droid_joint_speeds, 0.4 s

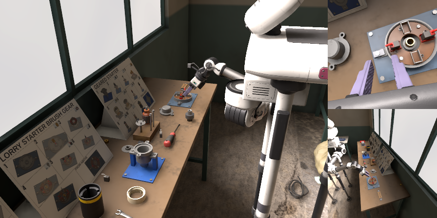R joints 117 76 -76 107 -93 72 -8, 568 -447 81, 59 -2 -81, -8 -100 -4, 32. Torso joints 560. Base. Camera 200 1054 793, 28 -84 -47, -95 -31 -3

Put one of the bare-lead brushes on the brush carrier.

[-0.12, 0.32, -0.03, 0.63, -0.17, 0.31, 1.54, 0.71, 0.001, 0.000, 0.000, 0.000]
